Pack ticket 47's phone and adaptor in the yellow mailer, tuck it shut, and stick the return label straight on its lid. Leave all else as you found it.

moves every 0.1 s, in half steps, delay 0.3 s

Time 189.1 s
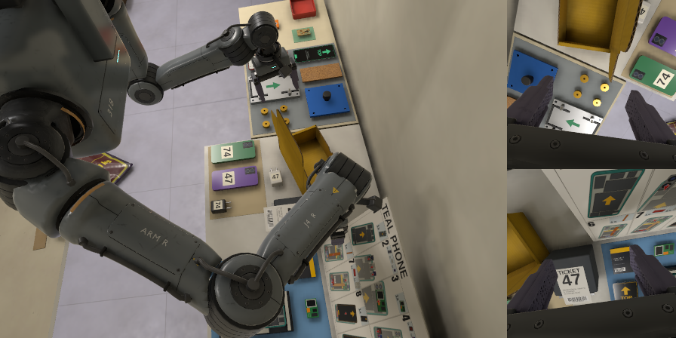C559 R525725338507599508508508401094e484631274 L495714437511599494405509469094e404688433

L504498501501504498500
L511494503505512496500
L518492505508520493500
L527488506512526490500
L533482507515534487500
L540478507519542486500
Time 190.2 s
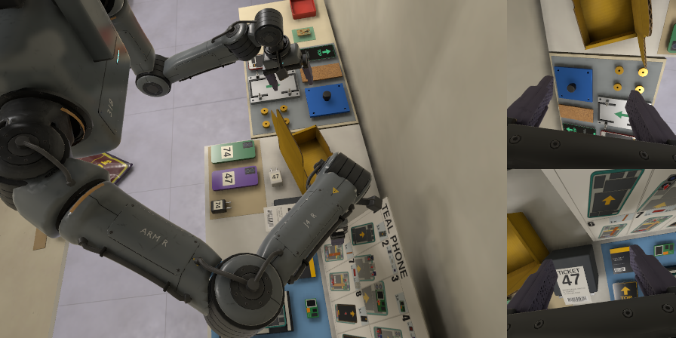C559 R525725337507599508508507401094e484631274 L508708439526597505404524517094e409688440

L561458500543576485500e530486551
L560456496550580487500
L558456493555582487500
L558456491559586488500
L553458488564588491500
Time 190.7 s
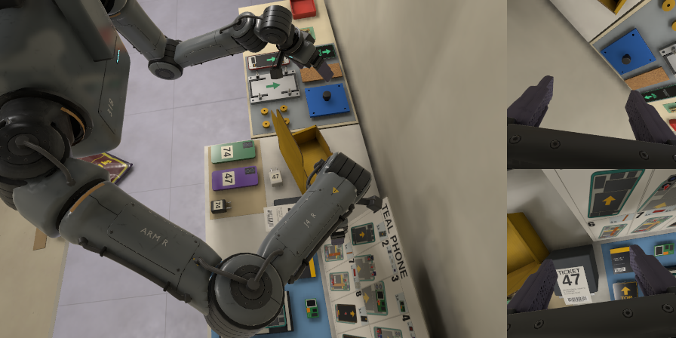C559 R525725338507599508508507401094e484631274 L524697440547587515442517580094e417685452

L548462485569588493500e533468561
L542468481572588495500e531466560
L536476474574590494500e528462558
L530484468574590496500e527460554
L522494462574590496500e525460549
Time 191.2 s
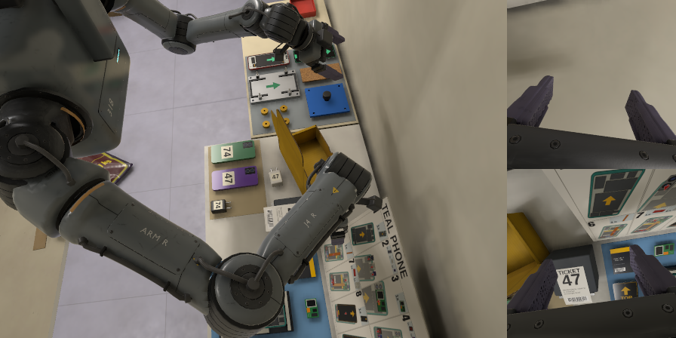C559 R525725338507599508508508401094e484631274 L539685436568571516520461590094e427678468

L514506456574592496500e524460545
L502516458573592499500e521458542
L493524462571590499500e519456540
L484532469568588498500e516456539
L475540480565586499500e512458538
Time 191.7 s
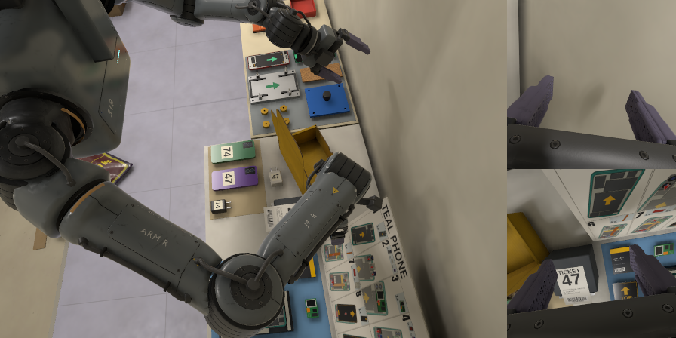C559 R525725338507599508508507401094e484631274 L545684426578563498563422503094e435667482

L469544493561584500500
L464546505557582501500
L459546515553578503500
L455546522549574502500e505456530
L452544529543570504500e503456530
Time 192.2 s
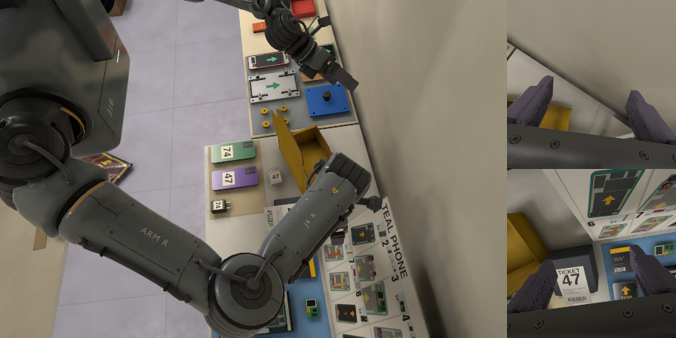C559 R525725338507599508508508401094e484631274 L539694421568570478526449418094e439655493

L450540536537566505500e500460527
L449536539533562507500e499462523
L450532541528558508500e498466520
L452528542523552508500e495470518
L454524541519546507500e495472516
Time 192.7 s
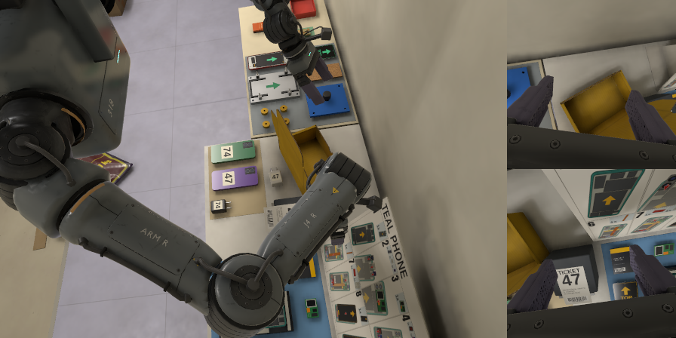C559 R525725338507599508508508401094e484631274 L526706429547583471464488407094e440643501

L457520538515542508500e494476514
L462516535512536507500e495478512
L466512531510530505500e495478512
L470510526508526506500
L475508522506520505500
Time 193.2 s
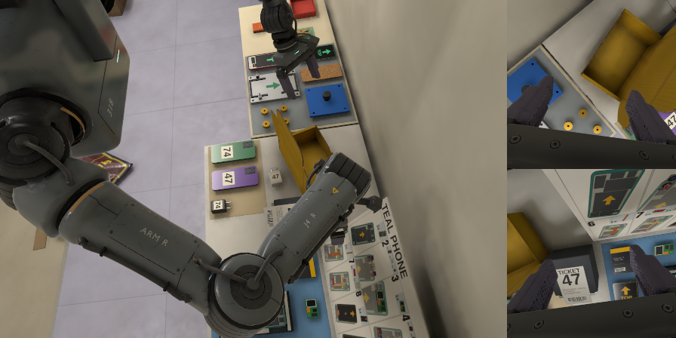C559 R525725338507599508508508401094e484631274 L513713440528591470427500432094e438635506

L484504515503514503500
L488502510501510504500
L495500506501506502500
L499500502
hold
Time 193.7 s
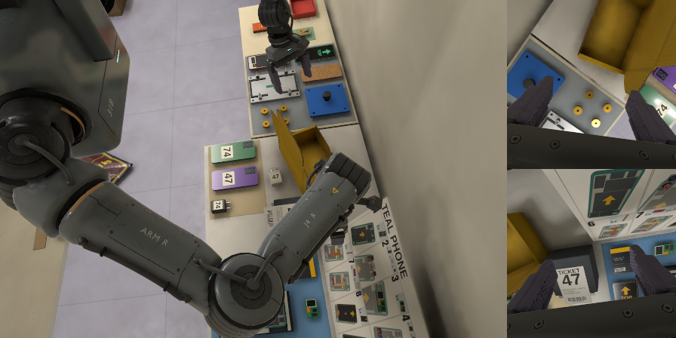C559 R525725338507599508508508401094e484631274 L506715446518594471415500448094e436631509

hold
hold
B502506497
B507517490
B513530482
B517542476
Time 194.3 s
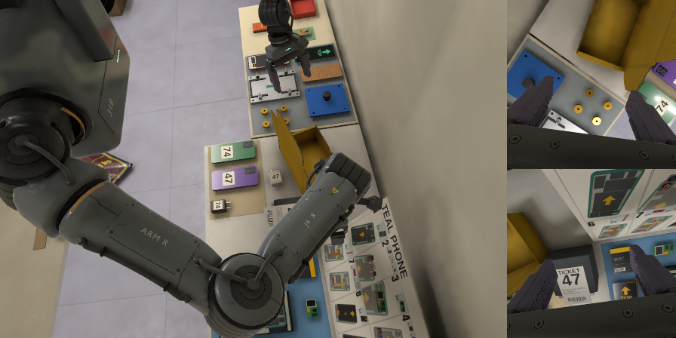C559 R525725337507599508508507401094e484631274 L506715446517594471414500449094e436631509

B521550472
B523554470
B522553470
B520549472
B517540476
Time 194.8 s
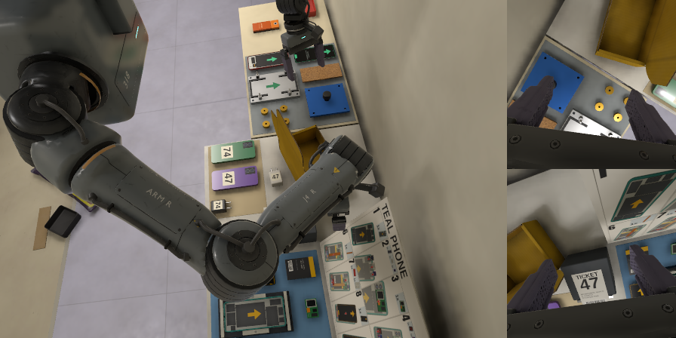C559 R529725348508599508499508400094e482631286 L518715458515594469410500457094e452631524

B513529482
B507516490
hold
hold
hold
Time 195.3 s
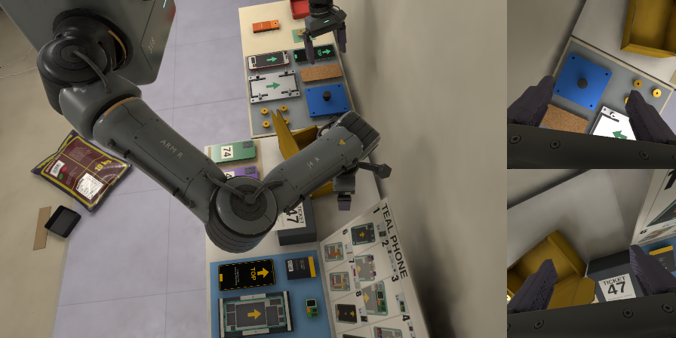C559 R535725360509599507490508401094e482631303 L534715470512594468406500465094e475631543

hold
hold
hold
hold
R482496497500500500494
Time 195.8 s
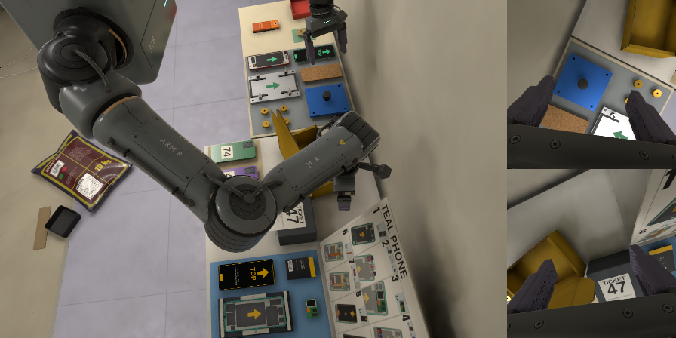C559 R534725360508599507490508401094e482631304 L534715470512594468406500465094e476631544

R460492493
R432488489
R409486490
R393490497499498498500
R388498509
R389508521500498500500
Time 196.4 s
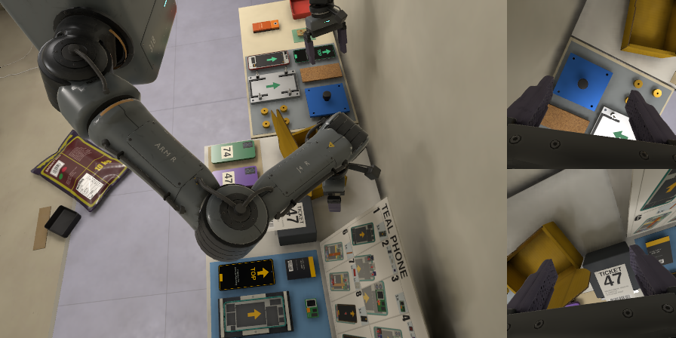C559 R526723358509599507490507401094e478630299 L534715470512594468406500465094e476631544

R390518531499498498500
R395526540497496497500e492528507
R400532549e504536520
R408538555499496496500
R411542559499496496500
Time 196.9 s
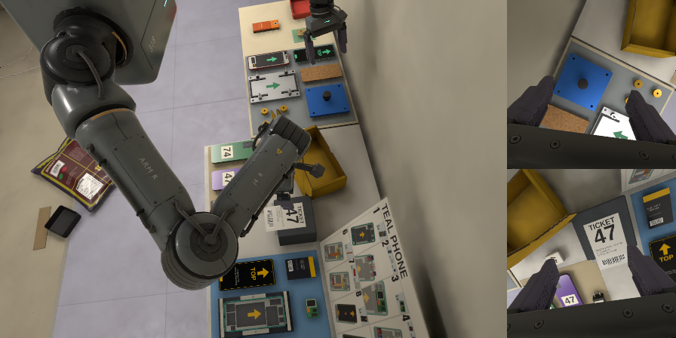C559 R496724362511599506492507401088e466633291 L534715470512594468406500465094e476631544

R414546562498496494500
R420552566498494494500
R426556567496492493500
R433560567495492491500
R443562566497492490500
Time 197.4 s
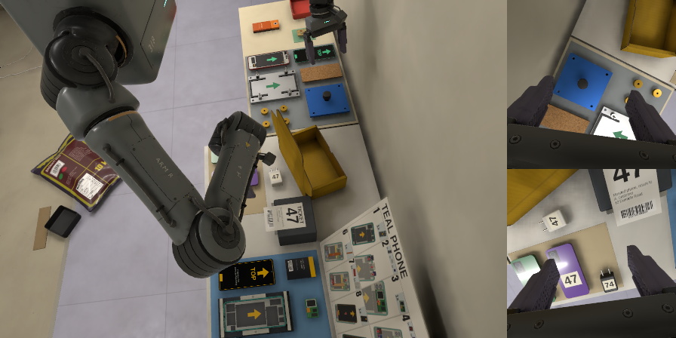C559 R470735377515599505496505400088e467648300 L534715470512594468406500465094e476631544

R452562556496490489500
R471552540496488489500
R487538525499490490500
R497520509500494494500
R500506500499498498500
